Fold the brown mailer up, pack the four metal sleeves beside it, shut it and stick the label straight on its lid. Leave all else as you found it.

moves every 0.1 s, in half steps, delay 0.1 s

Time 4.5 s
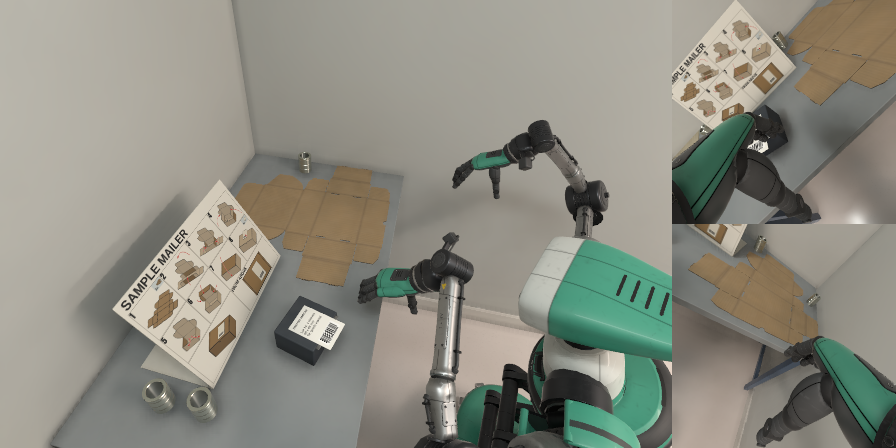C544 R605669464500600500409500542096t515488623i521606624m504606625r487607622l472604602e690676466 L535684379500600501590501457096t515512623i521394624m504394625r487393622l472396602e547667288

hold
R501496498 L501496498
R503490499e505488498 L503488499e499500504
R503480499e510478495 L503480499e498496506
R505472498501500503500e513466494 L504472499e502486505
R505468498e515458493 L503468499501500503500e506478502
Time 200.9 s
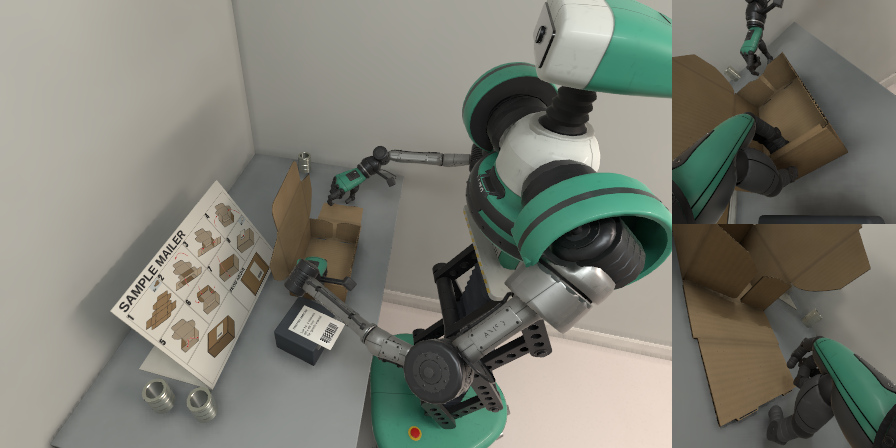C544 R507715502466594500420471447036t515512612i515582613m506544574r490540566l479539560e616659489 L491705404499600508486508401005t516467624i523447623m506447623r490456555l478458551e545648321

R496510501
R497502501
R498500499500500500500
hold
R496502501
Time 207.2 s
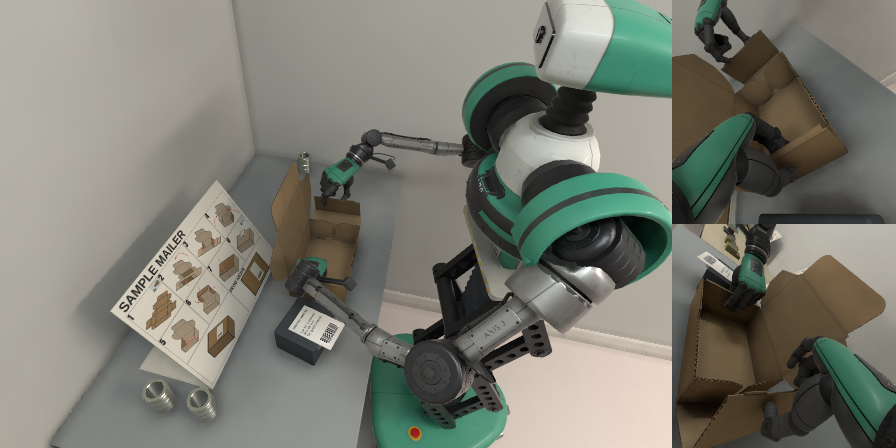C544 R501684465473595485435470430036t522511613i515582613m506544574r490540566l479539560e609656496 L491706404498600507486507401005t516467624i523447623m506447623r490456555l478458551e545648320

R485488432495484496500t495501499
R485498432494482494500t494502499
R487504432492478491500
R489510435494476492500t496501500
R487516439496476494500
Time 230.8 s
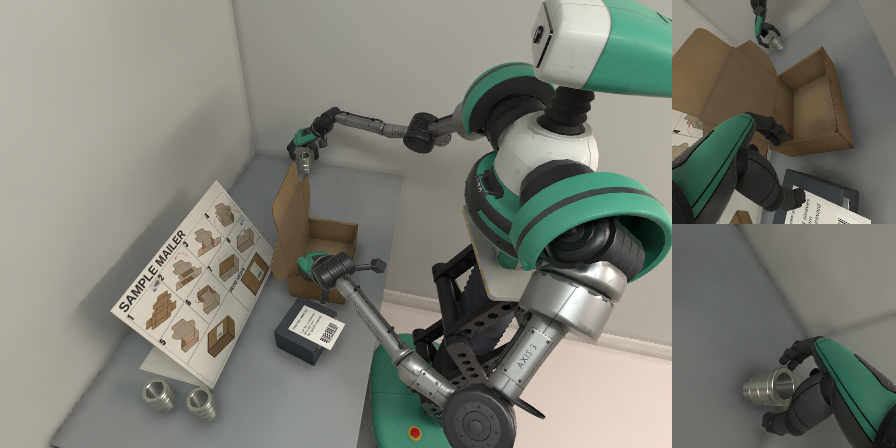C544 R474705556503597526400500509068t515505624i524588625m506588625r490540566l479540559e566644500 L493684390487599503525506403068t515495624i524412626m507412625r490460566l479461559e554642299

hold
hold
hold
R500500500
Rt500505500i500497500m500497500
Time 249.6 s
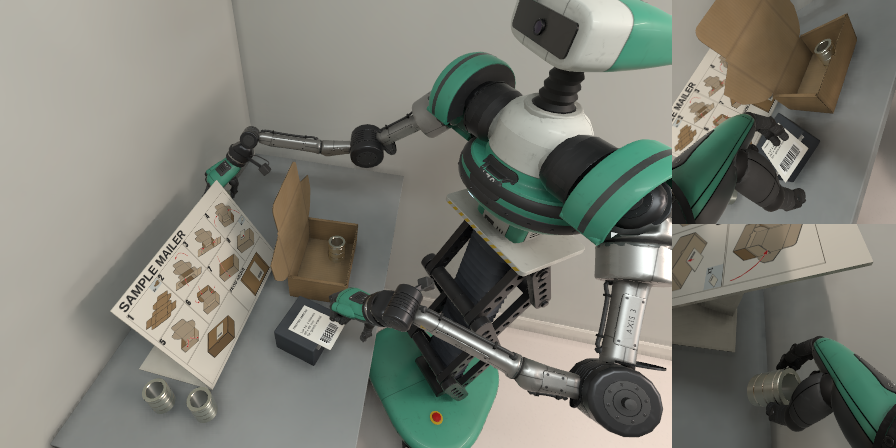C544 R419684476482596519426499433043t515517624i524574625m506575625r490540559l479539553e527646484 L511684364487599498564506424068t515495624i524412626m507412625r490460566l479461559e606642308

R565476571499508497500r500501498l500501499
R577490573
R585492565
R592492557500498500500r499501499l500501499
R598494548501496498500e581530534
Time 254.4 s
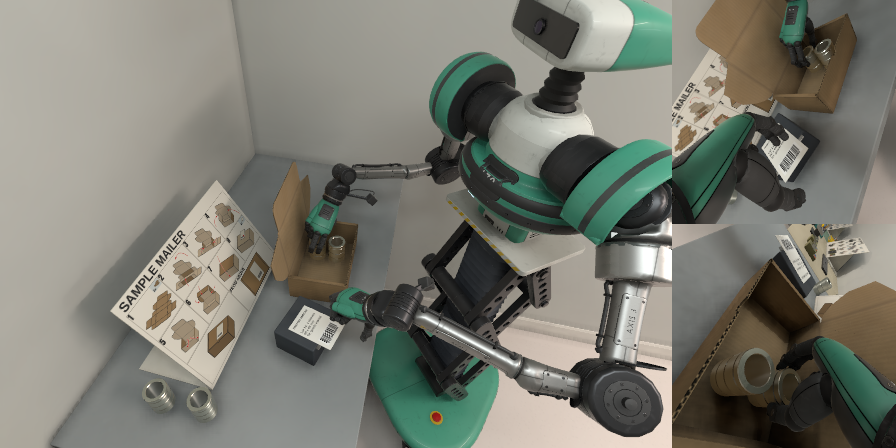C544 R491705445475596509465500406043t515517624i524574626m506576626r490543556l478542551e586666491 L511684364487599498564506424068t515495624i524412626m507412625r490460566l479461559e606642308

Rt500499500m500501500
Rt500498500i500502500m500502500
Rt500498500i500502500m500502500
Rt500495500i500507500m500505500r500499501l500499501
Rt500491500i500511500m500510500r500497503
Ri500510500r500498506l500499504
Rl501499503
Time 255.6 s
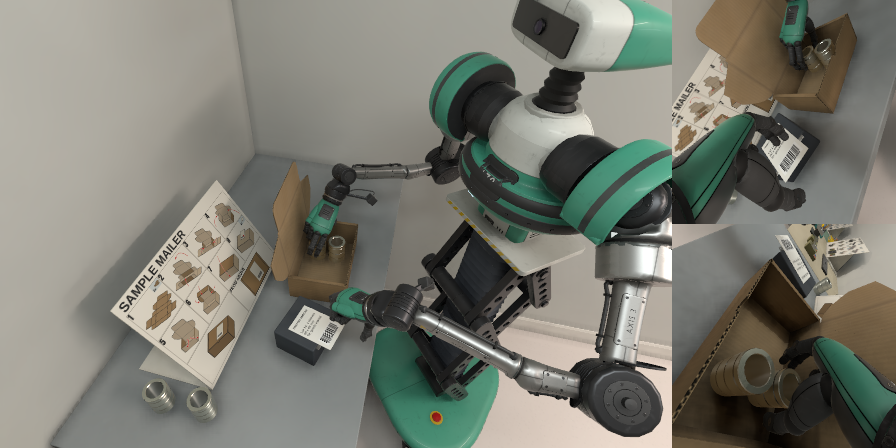C544 R491705445475596509465500406068t514505624i524588626m506588626r490540563l478539558e586666491 L511684364487599498564506424068t515495624i524412626m507412625r490460566l479461559e606642309

R500430500r500500502 L457490479499484502500
R499440502 L455490476499482504500
R502454507499504497500 L455490476499482504500
R508464513496508499500e505500498 L455490476499482504500
R513472524494514500500e527500495 L455490476499482504500
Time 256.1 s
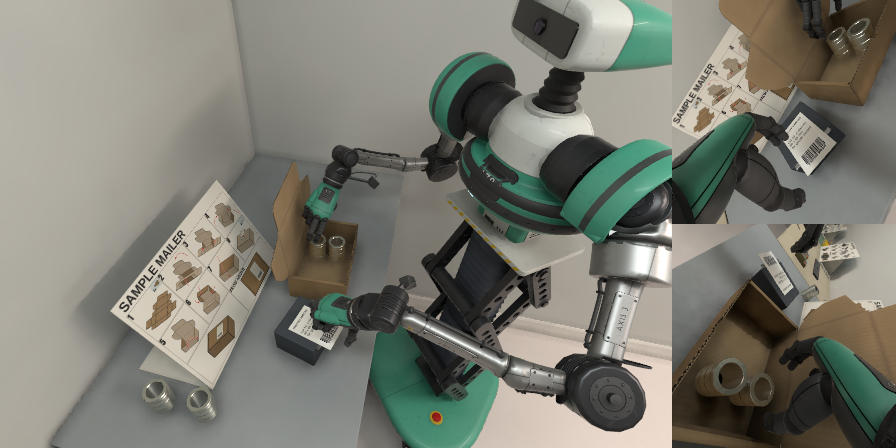C544 R491689445476597509464499407068t514505624i524588626m506588626r490540566l478539559e583666494 L500682358486599495575508434068t515495624i524412626m507412625r490460566l479461559e601643311

R520476534490522499500e542498493 L457490477499484504500
R524480542488528498500 L457490477497484503500
R526484547485530499500e562488504 L457490477497482503500
R526488549485530499500e564478518 L457490477499482504500
R526492547487530500500e562472521 L457490477499482504500
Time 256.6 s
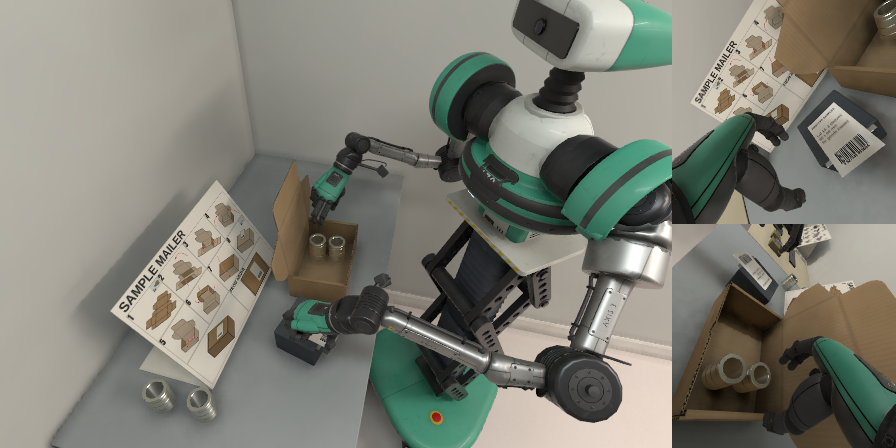C544 R498683456477597503443489418068t514505624i524588626m506588626r490540566l478539559e598663494 L487679351484598491585509448068t515495624i524412626m507412625r490460566l479461559e593642314

R526496547487532500500e564468518 L457490477499482504500
R525500544488530498500e561468513 L459492478499484504500
R516500529492518499500e538478507 L475494487
L491498497499496502500
hold
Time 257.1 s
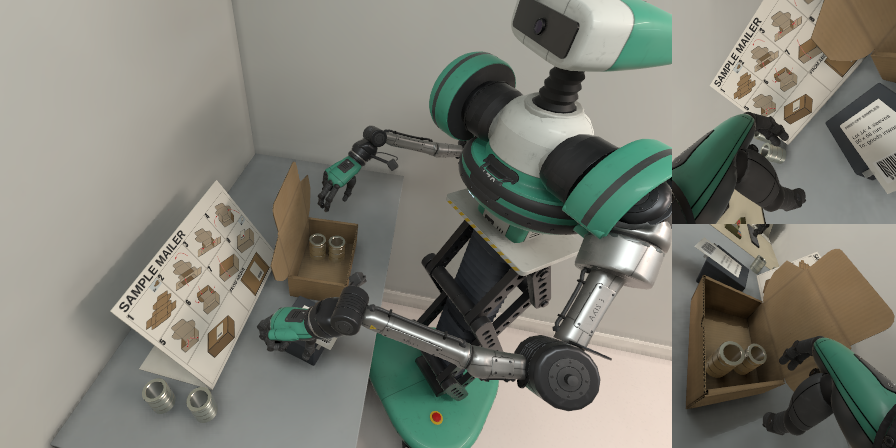C544 R503682465478597498427482434068t514505624i524588626m506588626r490540566l478539559e610657496 L478677347484598489590511459068t515495624i524412626m507412625r490460566l479461559e588641317

L500498500
hold
L503500499
L503500497 B500501498
R499498497 B500501497
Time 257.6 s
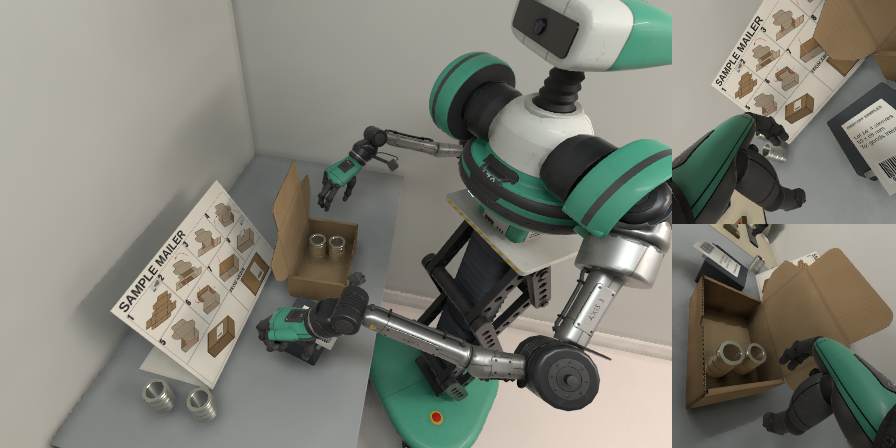C544 R503682466478597499427482434068t514505624i524588626m506588626r490540566l478539559e610657496 L478677346483598488591511459068t515495624i524412626m507412625r490460566l479461559e588641317

R498498495500498500500 L504500495500498500500 B500501496
R495500496 L504500493 B500502495
R493500496500496500500 L504500493500498500500 B501503494
R494498494 L507500492500496500500 B501503493
R492500493500496500500 L508500490 B500503491
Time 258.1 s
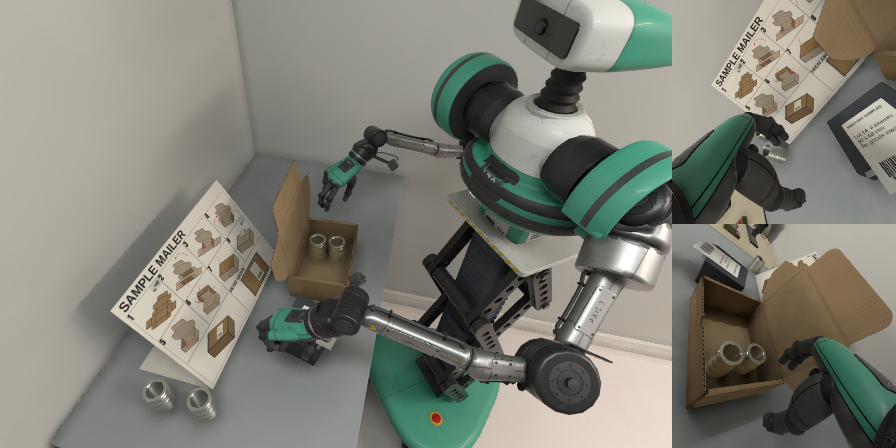C544 R503682465477597498427482434068t514505624i524588626m506588626r490540566l478539559e610658496 L478677346483598488591511459068t515495624i524412626m507412625r490460566l479461559e587641316

R492500493500496500500 L508500490500496500500 B500503490
R492500493500496500500 L510498491500496500500 B501503489
R490500492500496500500 L510498489500496500500 B501504488
R489500490500494500500 L509500486500494500500 B501505487
R489498488500494500500 L510500484500494500500 B501505487
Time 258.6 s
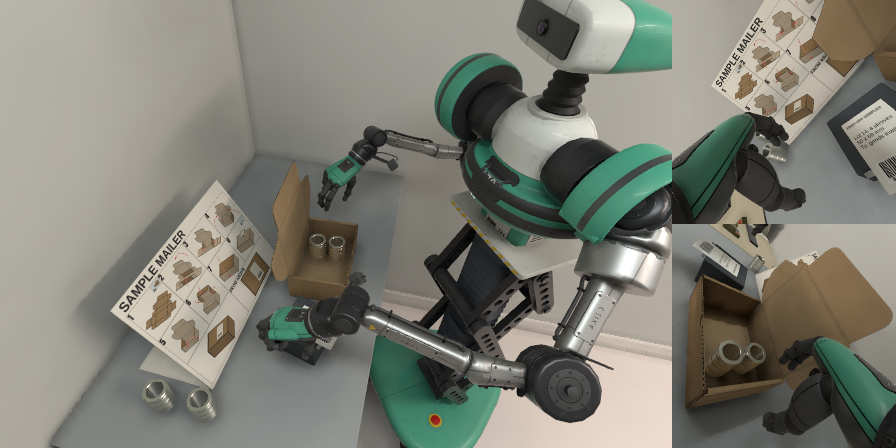C544 R503682466478597499427482434068t514505624i524588626m506588626r490540566l478539559e610659495 L478677347483598489591511459068t515495624i524412626m507412625r490460566l479461559e586642312

R487498487500494500500 L512500483501494498500 B501505486
R487498489500494500500 L514500484501494498500 B501506484
R487500489500494500500 L514500484498494499500 B501506483
R486500487500492500500 L515500480498492499500 B501506482
R484500486500492500500 L515500480500492500500 B501506482
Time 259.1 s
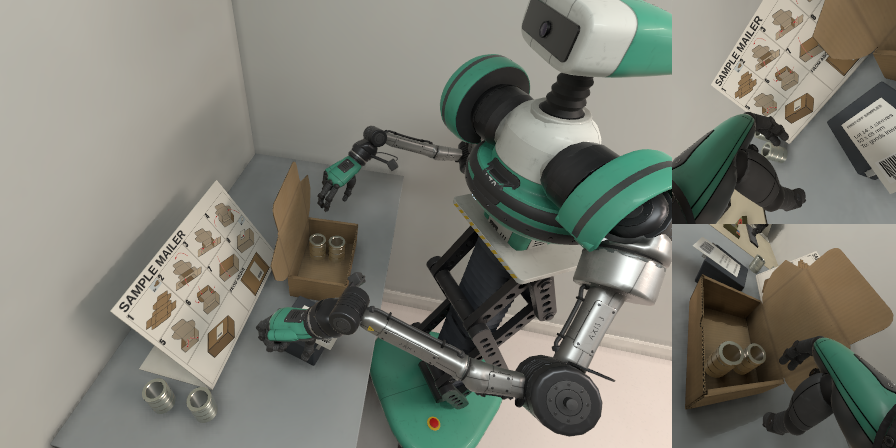C544 R503682465478598499427483434068t514505624i524588626m506588626r490540566l478539559e609660494 L478677346483598488591510459068t515495624i524412626m507412625r490460566l479461559e585642309

R484498486500492500500 L515500482500492500500 B501507481
R484498486500492500500 L516500478500492500500 B501507480
R482498483500492500500 L518498479500492500500 B501507479
R482500483500492500500 L519500477500492500500 B501507479
R482500485500492500500 L518500479500492500500 B501508478
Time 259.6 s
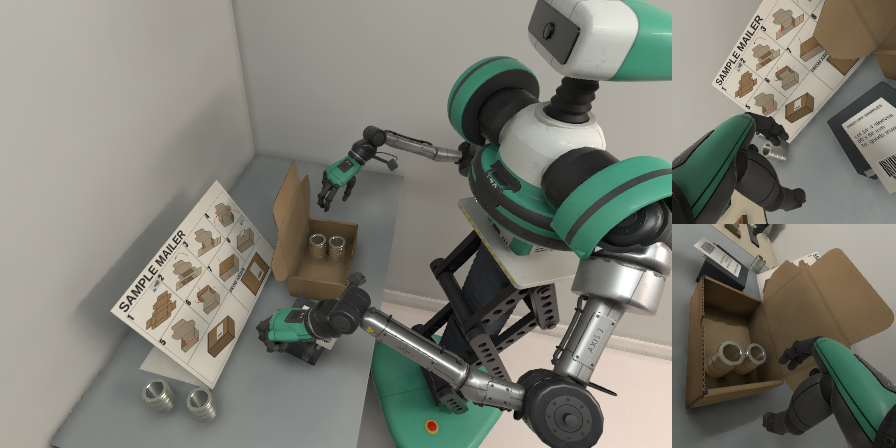C544 R503682465478598499427483434068t514505624i524588626m506588626r490540566l478539559e609661493 L478677346483598488591511460068t515495624i524412626m507412625r490460566l479461559e583642303

R482500483500490500500 L519500477500490500500 B502508478
R481498483500490500500 L519500475500490500500 B502508477
R479498482499490502500 L519500475500490500500 B501508476
R481500483499490502500 L519500475501490498500 B501509476
R481498483500490500500 L521498476500490500500 B502509476
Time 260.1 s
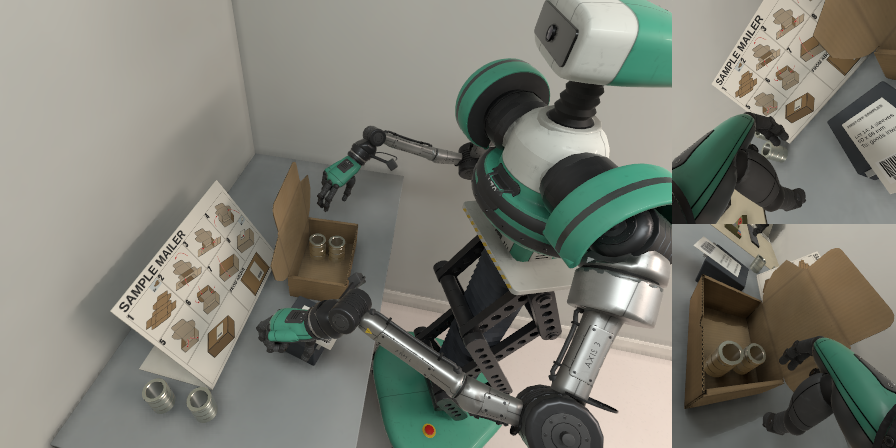C544 R503682465478597499427482434068t514505624i524588626m506588626r490540566l478539559e609662490 L478678346483598489591511460068t515495624i524412626m507412625r490460566l479461559e580642297

R479498482500490500500 L521500476500490500500 B502509476
R479500482500490500500 L519500475498490499500 B501509475
R479500482500490500500 L519500475500490500500 B501509475
R479498480500490500500 L522498474500490500500 B502509475
R481498483500490500500 L524500474500490500500 B502509475
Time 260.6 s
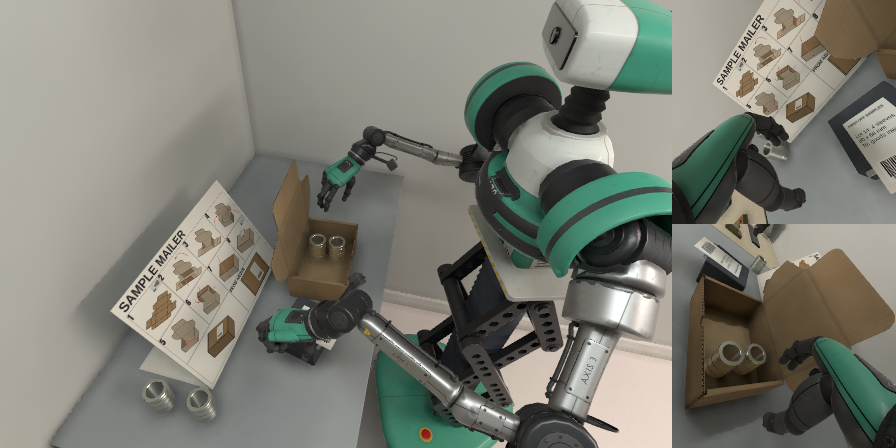C544 R503682465478598499427483433068t514505624i524588626m506588626r490540566l478539559e608662487 L478677346483598488591511460068t515495624i524412626m507412625r490460566l479461559e575640289

R479500482500490500500 L520500473500490500500 B502509474
R479500480500490500500 L520500473499490497500 B501508474
R479498480499490502500 L521500476499490497500 B501509475
R479498482499490502500 L522500474500490500500 B502509475
R479498482500490500500 L522498474500490500500 B502509475
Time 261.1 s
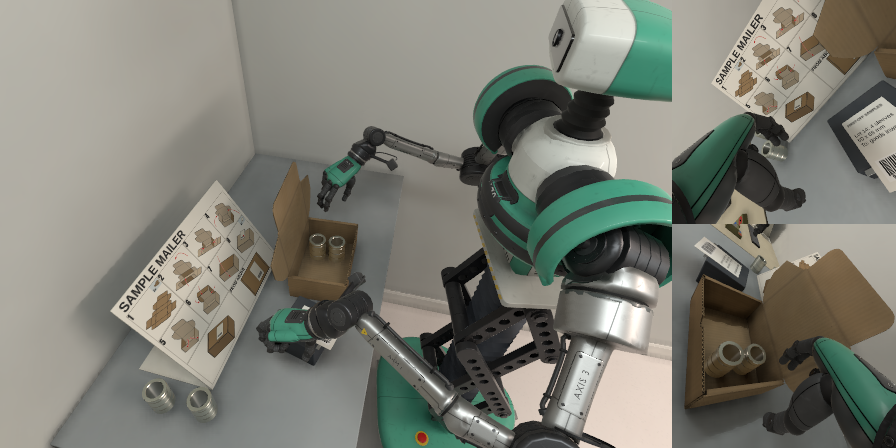C544 R503682465478597499427482434068t514505624i524588626m506588626r490540566l478539559e609662483 L478677346483598488591511460068t515495624i524412626m507412625r490460566l479461559e571638284

R479500482500490500500 L519500475500490500500 B501508475
R481500483500490500500 L519500475500490500500 B501509476
R481498483500490500500 L521498476500490500500 B502509476
R481498483500490500500 L521500476500490500500 B502508476
R481500483500492500500 L519500475498490499500 B502508477
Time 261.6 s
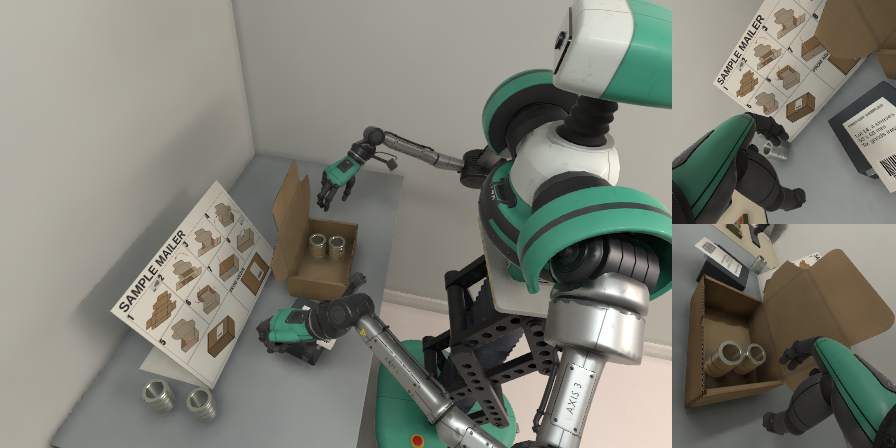C544 R503682465478598499427483433068t514505624i524588626m506588626r490540566l478539559e608662479 L478677346483598489591511460068t515495624i524412626m507412625r490460566l479461559e565635277

R481500483500492500500 L518500479498492499500 B501508477
R481498483499492502500 L519500477500492500500 B501508478
R482498483499492502500 L519500477500492500500 B501508478
R484498486500492500500 L518498479500492500500 B501508479
R484500486500490500500 L516500478501492498500e508474484 B501507480
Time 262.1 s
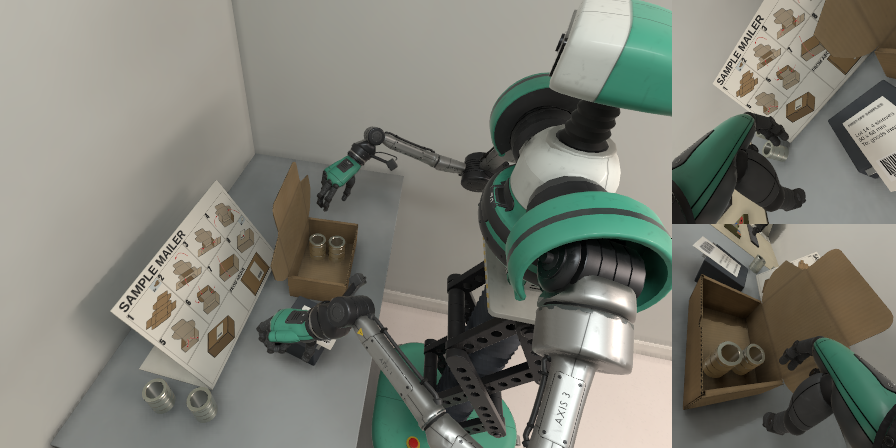C544 R503682465478598499427483434068t514505624i524588626m506588626r490540566l478539559e608661475 L478677346483598488591511460068t515495624i524412626m507412625r490460566l479461559e558630272

R484500486500492500500 L515500480501492498500 B502507481
R484500486500492500500 L515500482500492500500 B502506481
R483498488500492500500 L515500482498492499500 B501506482
R487500489500494500500 L515500482498492499500 B501506482
R489500488500494500500 L514498484500494500500 B501506483
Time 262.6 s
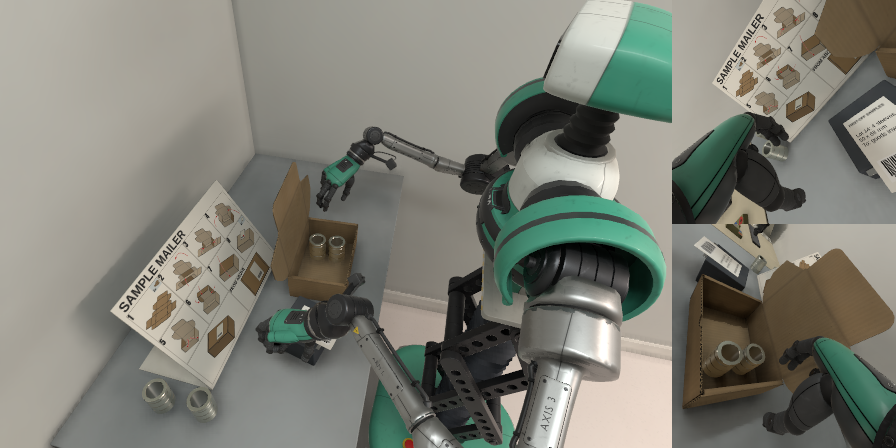C544 R502682465478598499427483433068t514505624i524588626m506588626r490540566l478539559e607661472 L478678346484598488591510460068t515495624i524412626m507412625r490460566l479461559e551624267

R487498487500494500500 L512498483500494500500 B501505485
R487498489500494500500 L512500485500494500500 B500505486
R488498492499494502500 L511500487500494500500 B501505486
R490500492 L511500487500494500500 B501505487
R491500490500496500500 L510498489 B501504489
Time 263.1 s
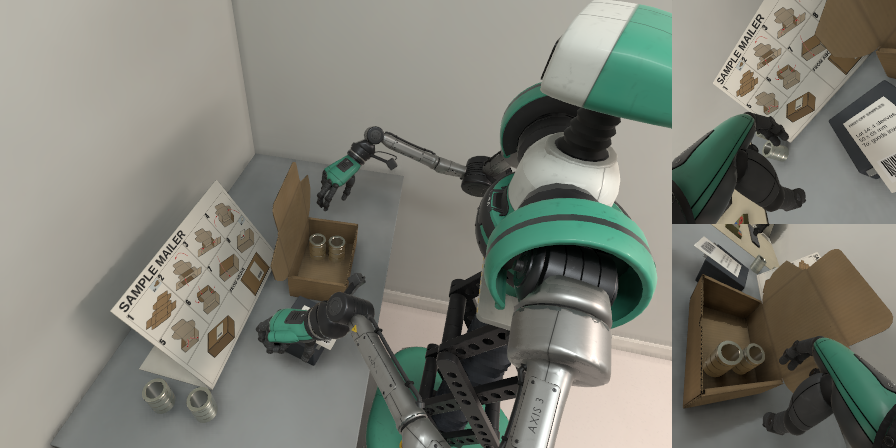C544 R503682465478597499427482434068t514505624i524588626m506588626r490540566l478539559e607660469 L478677346483598488591511460068t515495624i524412626m507412625r490460566l479461559e545618265

R492500491500496500500 L508498488500496500500 B500504490
R494498494500496500500 L508498490500496500500 B500503491
R493500496500496500500 L507500492 B500503492
R495500496 L508500494498498499500 B501502493
R495500496500498500500 L506500496 B501502494
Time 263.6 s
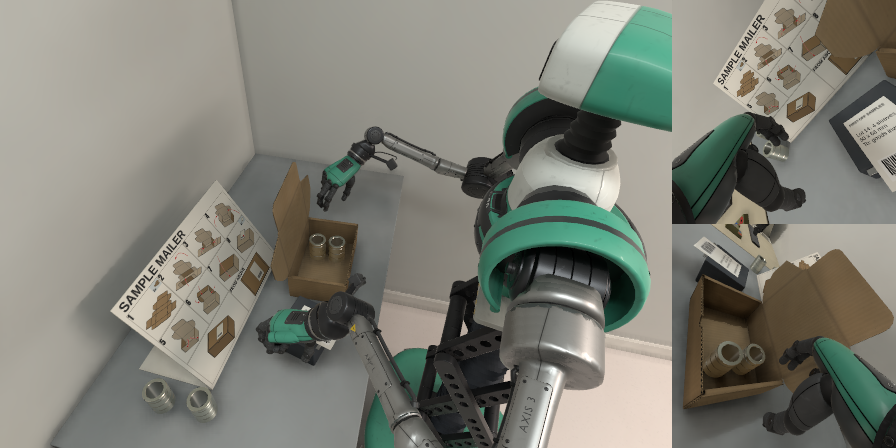C544 R503682465478598499427482434068t514505624i524588626m506588626r490540566l478539559e606660466 L478677346483598489591511460068t515495624i524412626m507412625r490460566l479461559e540614263

R495498496500498500500 L501500496500498500500 B500502495
L501500496 B500502496
R501498498 L503498497500498500500
L503498499
hold
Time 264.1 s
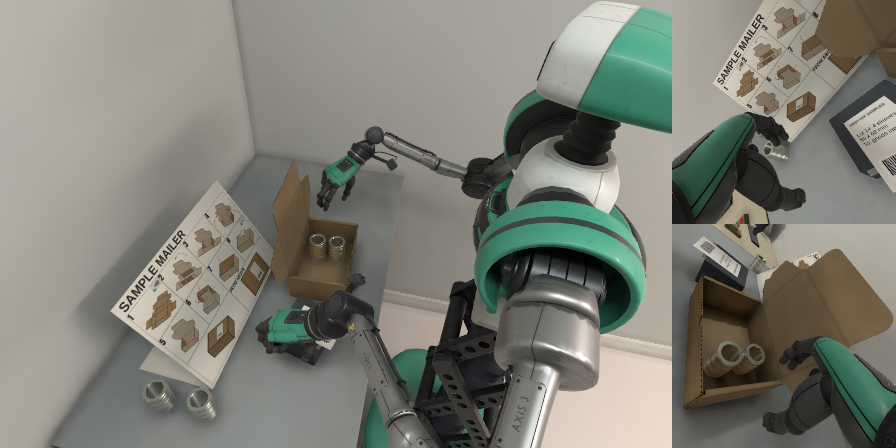C544 R503682465478598499427483434068t514505624i524588626m506588626r490540566l478539559e606660466 L478677346483598488591511460068t515495624i524412626m507412625r490460566l479461559e538612263

hold
R498500499
L501500498
hold
hold
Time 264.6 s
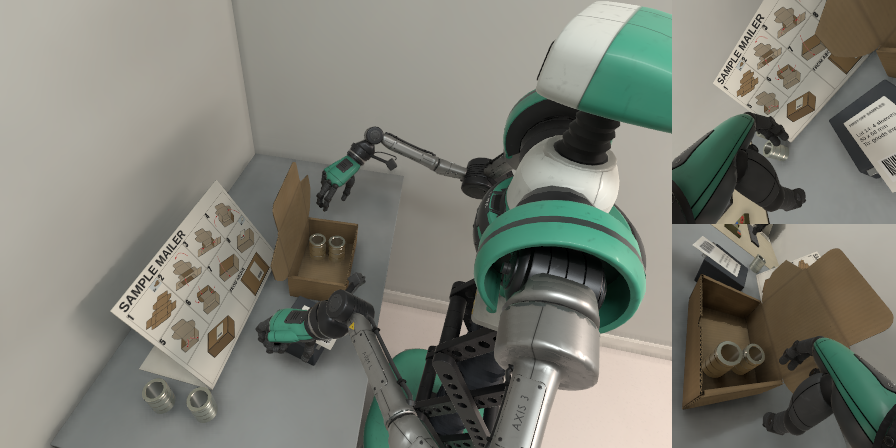C544 R503682465478598499427483434068t514505624i524588626m506588626r490540566l478539559e606660465 L478677346483598488591511460068t515495624i524412626m507412625r490460566l479461559e538612263

L494500498
L464510488496498499500
L432518477495496496500
L417522471495496496500
L413522470495496496500
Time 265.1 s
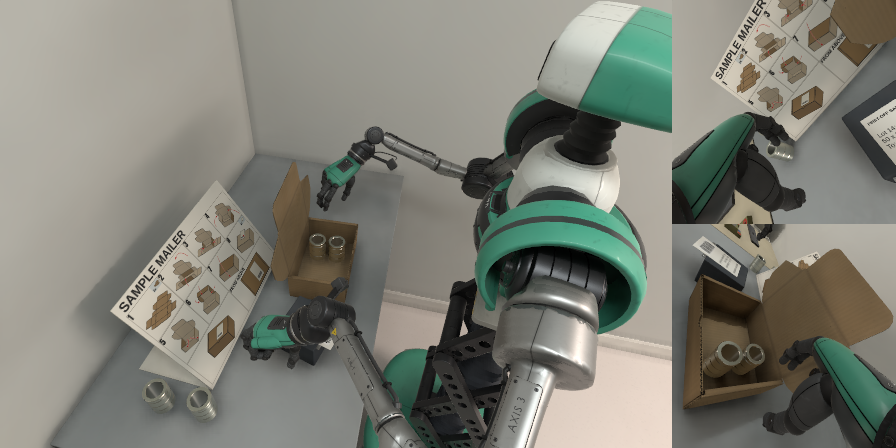C544 R503682465478597499427482434068t514505624i524588626m506588626r490540566l478539559e606660465 L469680342485598485592508462068t515495624i524412626m507412625r490460566l479461559e537616265

L413524470494494498500
L415522471494494498500
L416522469492496497500
L416522469492496497500
L413522470494496498500
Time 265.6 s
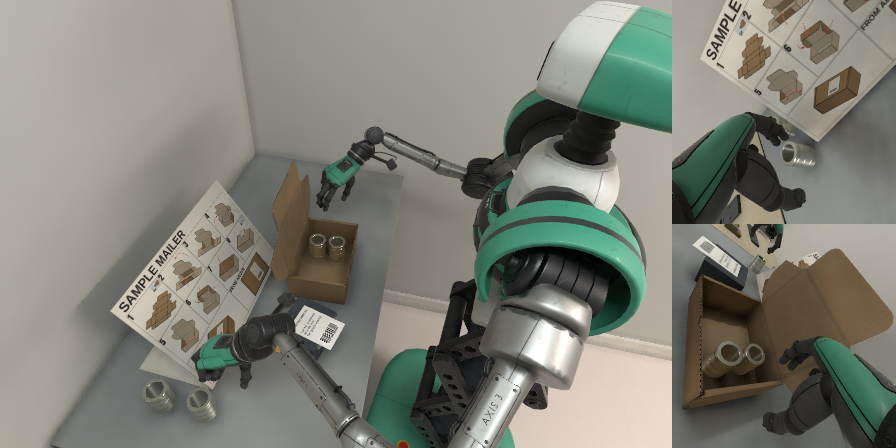C544 R503682465478598499427483434068t514505624i524588626m506588626r490540566l478539559e606660465 L445686334490597479594502465068t515495624i524412626m507412625r490460566l479461559e533629273

L419520472494496498500
L449512482
hold
hold
hold
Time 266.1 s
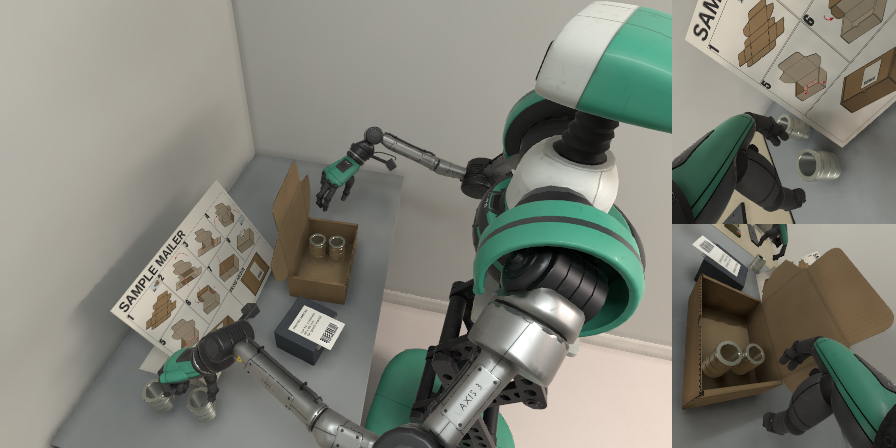C544 R502682465478598499427483434068t514505624i524588626m506588626r490540566l478539559e606660465 L432690330492597476595499467068t515495624i524412626m507412625r490460566l479461559e527634282

hold
hold
L498500499
L499500497
hold
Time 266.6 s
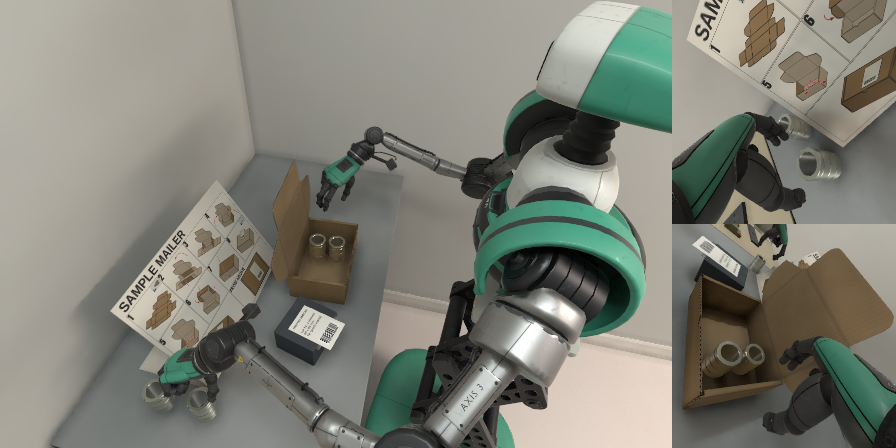C544 R503682465478598499427483434068t514505624i524588626m506588626r490540566l478539559e606660465 L432690329492597476595500467068t515495624i524412626m507412625r490460566l479461559e527634282

hold
hold
L503522503
L507546504
L505554504
L502548501
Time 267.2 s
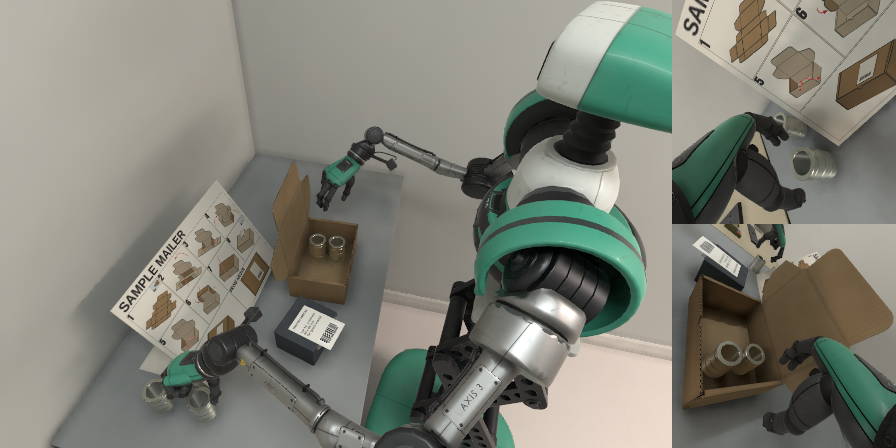C544 R503682465478598499427483434068t514505624i524588626m506588626r490540566l478539559e606660465 L432695330492597476595500467068t515495624i524412626m507412625r490460566l479461559e527636283

L500542500
L502538501
L502522501
L500508500
hold
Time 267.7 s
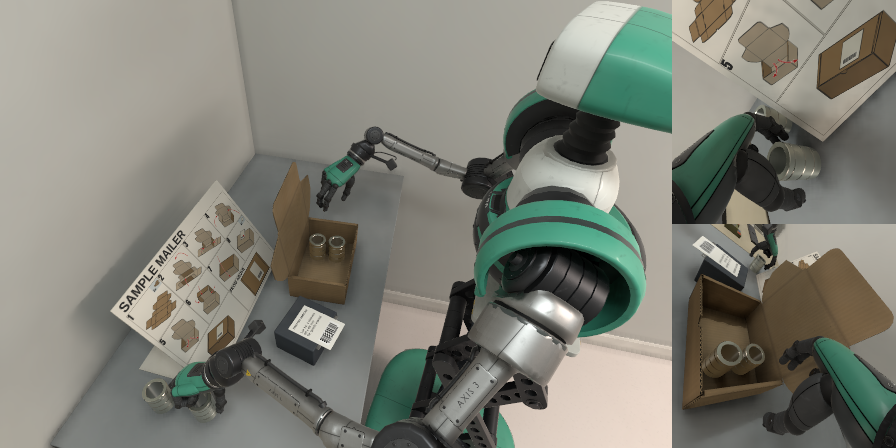C544 R503682465478598499427483434068t514505624i524588626m506588626r490540566l478539559e606660465 L433705330492597476595500468068t515495624i524412626m507412625r490460566l479461559e528640286

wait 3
Lt500494500i500504500m500505500
hold
Lt500494500i500505500m500505500
Lt500495500i500505500m500505500
Lt500496500i500505500m500505500
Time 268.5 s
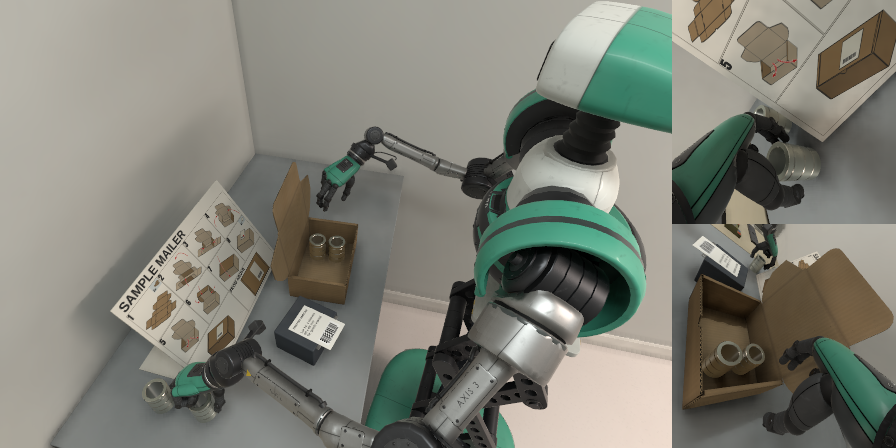C544 R503682465478598499427483434068t514505624i524588626m506588626r490540566l478539559e606660465 L433705330492597476595500467058t515490624i524416626m507417625r490460566l479461559e528640286

Lt500496500i500505500m500505500
Lt500496500i500505500m500505500
Lt500496500i500505500m499500500
Lt500496500i500505500m500499500
Li500502500m500503500
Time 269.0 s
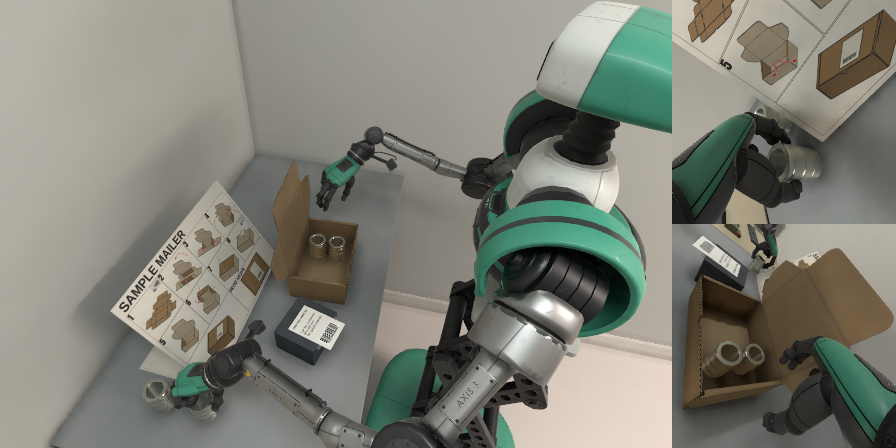C544 R503682465478598499427483434068t514505624i524588626m506588626r490540566l478539559e606660465 L433705330492597476595500467047t515484624i524423626m506422625r490460566l479461559e528640286

Lt501488498i499506499m500508498r500500498l500499498
Lt501479496i499510498m500511497r500500497l501500497
L502488501t502477495i498512498m500511497r500500497l501500497
L502466501t502476495i499513498m500512497r500500497l501500498
L502440501500502500500r500500497l500500498
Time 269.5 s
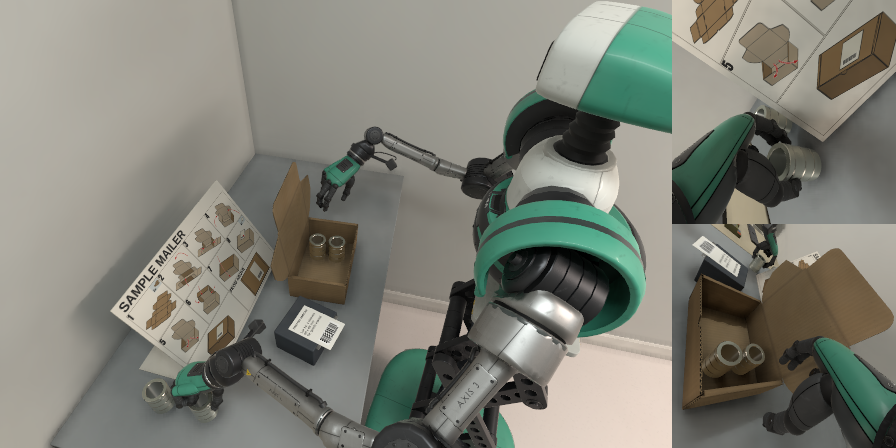C544 R502682465478598499427483434068t514505624i524588626m506588626r490540566l478539559e606660465 L433703330492597476595500468043t515482624i524424626m506424625r490460563l479461556e528639285

L509418505500506500500r500500497l500500498e495462471
L520410509500514500500r500500497l500500498
L533414514500522500500
L554430521500528500500r500499497l500499498
L579450529501532498500
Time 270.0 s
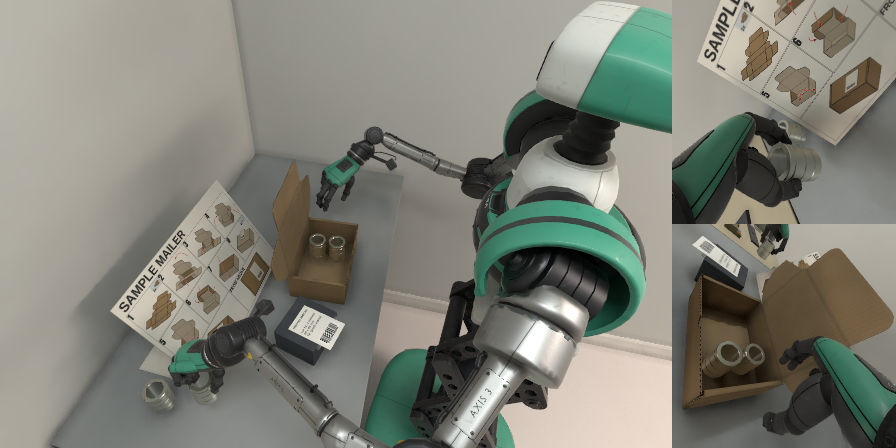C544 R503682465478598499427483434068t514505624i524588626m506588626r490540566l478539559e606660466 L438683332488596477590501456043t515482624i525425626m507425625r490460559l479461554e529630277

L589472541501536498500
L588488551501536498500r499499499l500499499
L584496563501536498500
L580500570501536498500
L578500575501536498500r500499499l500499499
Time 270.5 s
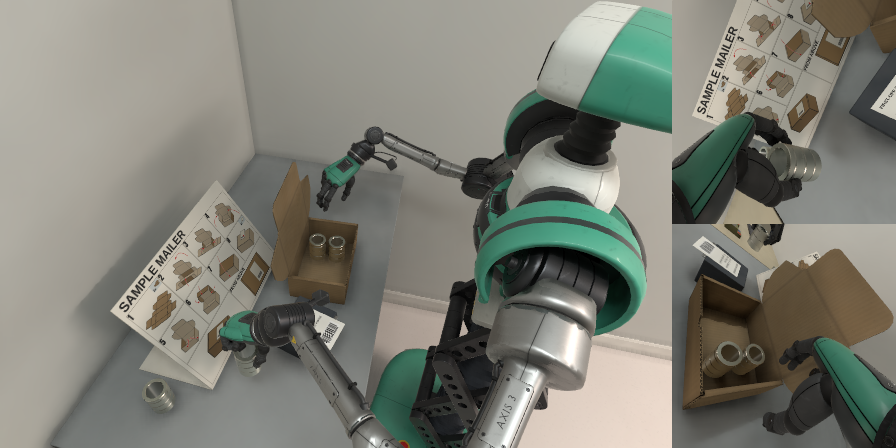C544 R503682465478598499427483434068t514505624i524588626m506588626r490540566l478539559e606660465 L463678347481596482569500427043t515482624i525425626m507425625r490459557l478459552e534619268

L575500578501534498500
L569498583501534498500
L561498587501534498500
L553498592503532499500
L545500596502530501500
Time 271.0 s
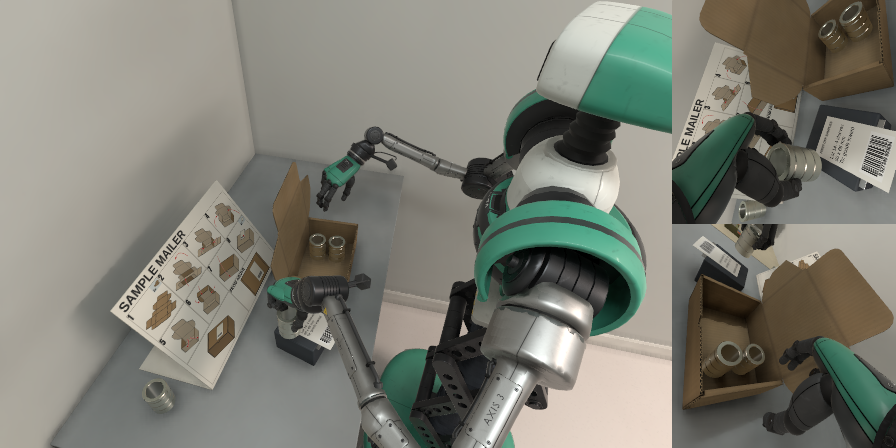C544 R503682465478598499427483434068t514505624i524588626m506588626r490540566l478539559e606660466 L479678367477597488545500411043t515482624i525425626m507425625r490458556l478458551e533626272

L543498597500532500500
L540498598500530500500
L538498598500528500500
L535498596501528498500
L520498596503526499500
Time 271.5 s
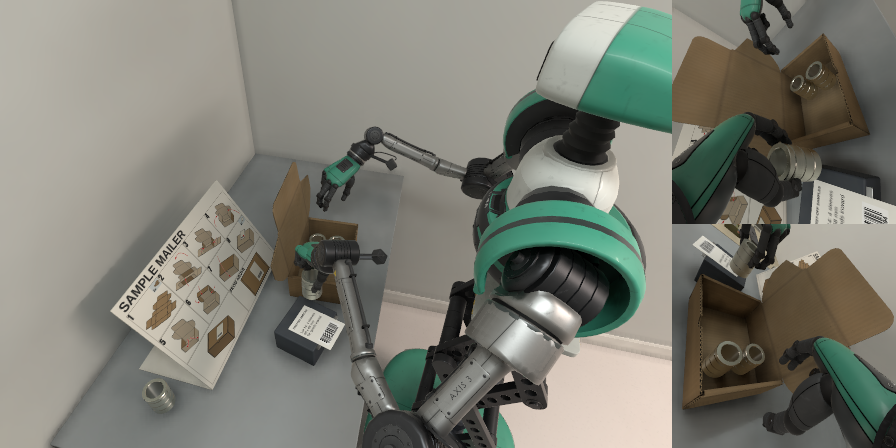C544 R503682465478598499427483434068t514505624i524588626m506588626r490540566l478539559e606660466 L490678394474597494519499402043t515482624i525425626m507425625r490458556l478458551e526641289

L498502599502526501500
L484506596502522501500
L477510585502516501500
L479528562502510501500
L487556538
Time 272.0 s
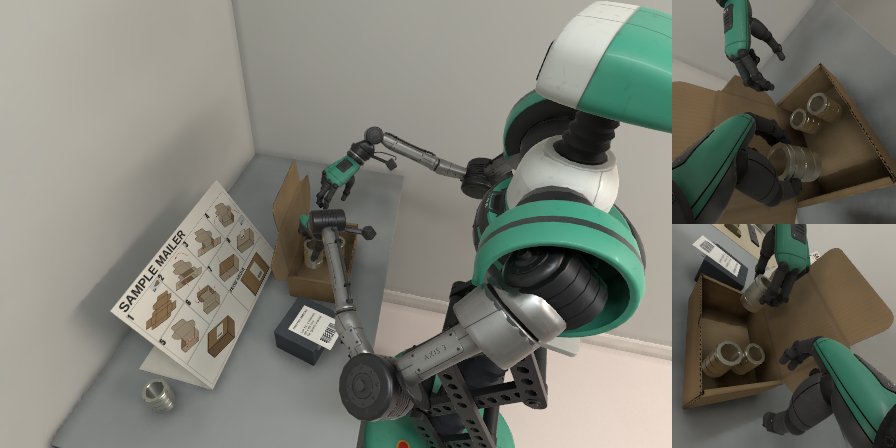C544 R502682465478598499427483434068t514505624i524588626m506588626r490540566l478539559e606660466 L488681418474597500500500400043t515482624i525425626m507425625r490458556l478458551e519646312

L495572515
L499572502
L499566497
L499560497500500500500
L501544498
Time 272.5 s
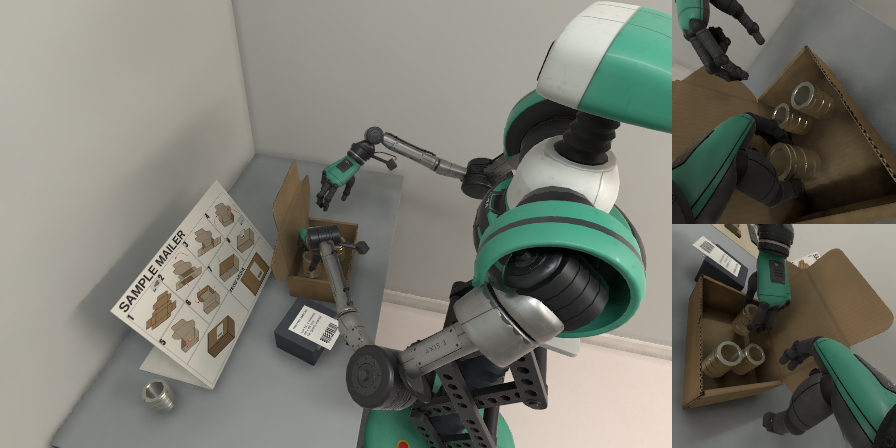C544 R503682465478598499427483434068t514505624i524588626m506588626r490540566l478539559e606660466 L487700422474597500499500400043t515482624i525425626m507425625r490458556l478458551e523651318

L501520498
hold
hold
hold
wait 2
L500502500
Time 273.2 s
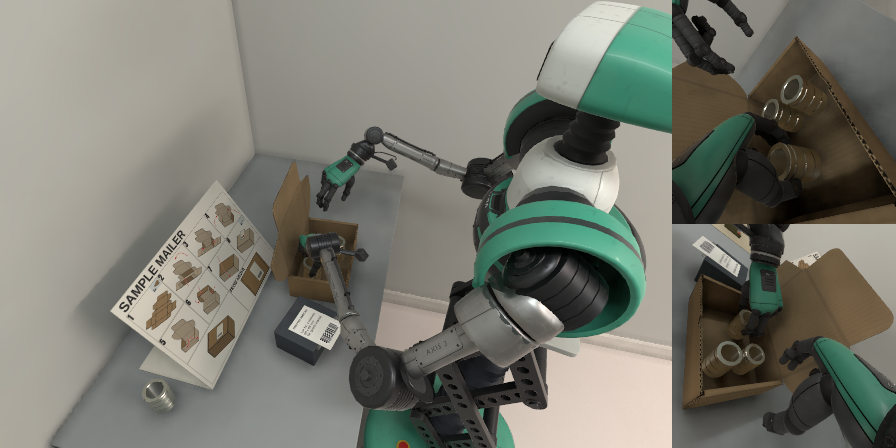C544 R503682465478598499427483434068t514505624i524588626m506588626r490540566l478539559e606660465 L487703422474597500499500400043t515482624i525425626m507425625r490458556l478458551e524652318

L500506500
L502508501
L502508501
L500508500
L500498500
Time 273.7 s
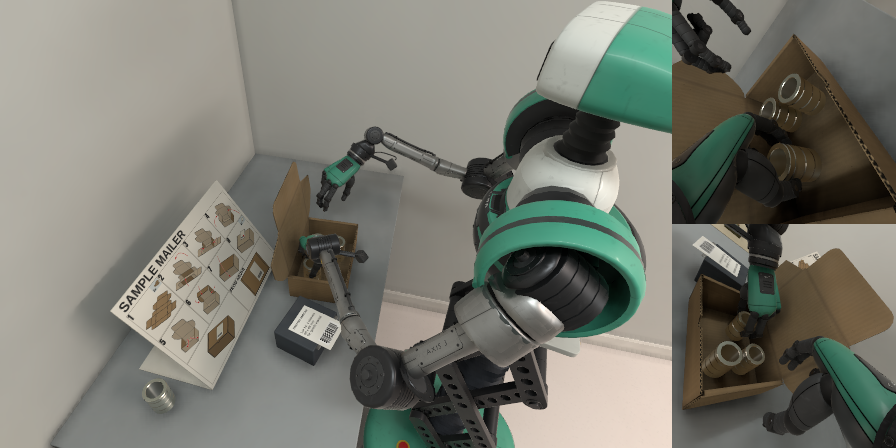C544 R503682465478598499427483434068t514505624i524588626m506588626r490540566l478539559e606660466 L487705422474597500499500400043t515483624i525425626m507425625r490458556l478458551e524652318

hold
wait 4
L501500498t502481496i498510498m500508498r500499500
Lt501493499i499504499m500503499
Lt500501500i500499500m500499500r500501500
Lt500501500m500499500r500501500
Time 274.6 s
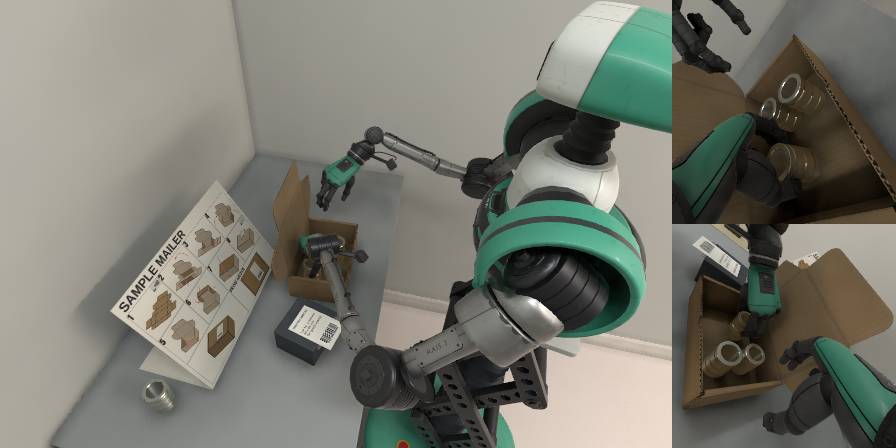C544 R503682465478598499427483434068t514505624i524588626m506588626r490540566l478539559e606660466 L487705422474597500499500400045t515484624i524424625m507424625r490458556l478458551e524652318

Lt500502500i500498500m500498500
Lt500502500i500498500m500498500
Lt500505500i500494500m500495500r500500501l500500501
Lt500509500i500490500m500491500r500500503l500502504
Lt500509500i499491500m500491500r500501503l500501503
Lt500506500r500501507l501502505
Lt500502500r500501505l500500503
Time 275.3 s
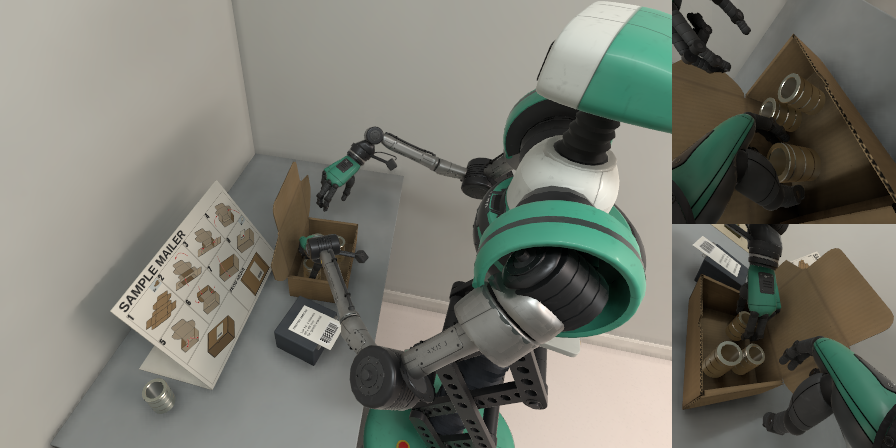C544 R503682465478598499427483434068t514505624i524588626m506588626r490540566l478539559e606660465 L487705422474597500499500400064t515493624i524413626m507414625r490459559l478460554e524652318

Lr500500504l500500503
L500494500r500500502l500500502
L500464500r500500502
L500430500
L500422500r500500501l501500501
